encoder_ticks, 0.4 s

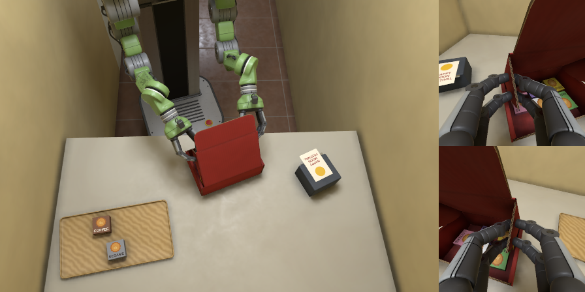R joints -5 -21 62 88 36 -79 100, 625 -99 154, 84 29 -45, 32 -95 0, 0, tips 19 -4 144, 18 11 146, -18 7 146, -18 -8 147. L joints -6 -12 42 106 31 -87 111, 614 121 154, 88 -18 -45, -20 -98 1, 0, tips 18 5 144, 18 -11 146, -18 -5 145, -18 9 147. Torso joints 577. Base. Camera 1113 -237 1288, -40 18 -90, 33 94 5
1996,1804,2754,3051,2463,1145,3190,0,19,-4,144,18,11,146,-18,7,146,-18,-8,147,1983,1908,2523,3259,2397,1064,3314,0,18,5,144,18,-11,146,-18,-5,145,-18,9,147,577,0,0,2048

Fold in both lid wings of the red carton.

2006,1739,2639,3122,2453,1383,3040,0,19,-3,144,18,-5,140,-18,0,143,-18,7,139,1986,1835,2410,3318,2334,1336,3184,0,18,3,143,18,5,140,-18,4,140,-18,-5,140,577,0,0,2048
